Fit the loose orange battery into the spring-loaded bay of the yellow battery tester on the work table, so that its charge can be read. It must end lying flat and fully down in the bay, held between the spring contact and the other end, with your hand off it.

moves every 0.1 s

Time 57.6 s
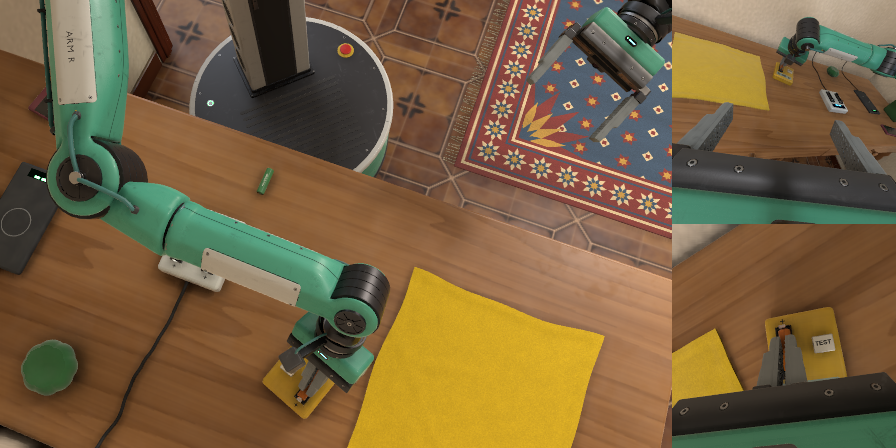C572 R489724256469583454423506563004e421671319 L577675346435532431424474560110e609699467

R499496501500500498500
R499489502500499495540
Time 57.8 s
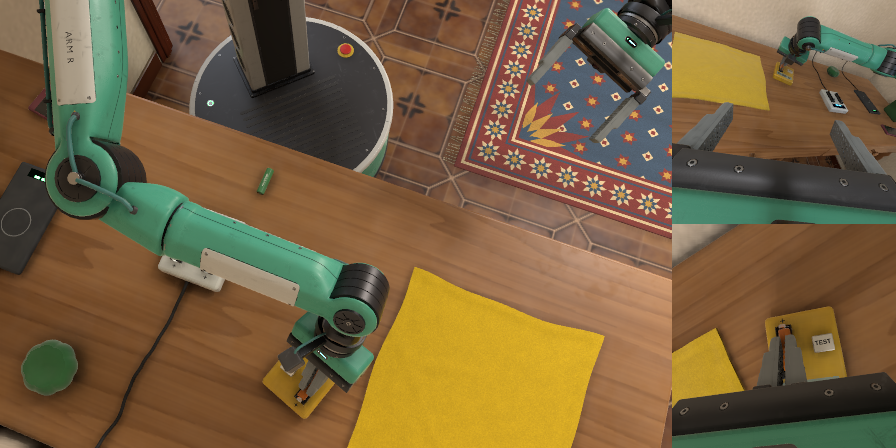C572 R489723256470583454423507563004e420671319 L578675346435532431424474560110e609699467

R498479504499498492540
R496472508499497490540
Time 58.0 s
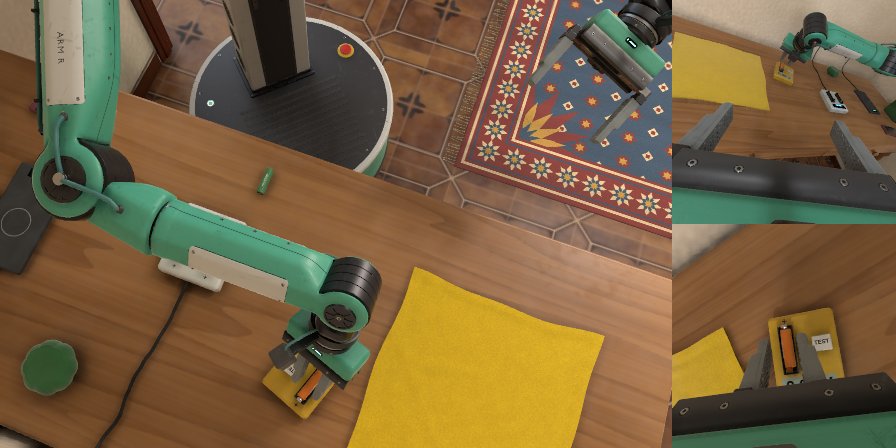C572 R489720256474584453422511562029e417670318 L578675346435532431424474560110e609699467

R495469514499497487540
R495470517499496485523
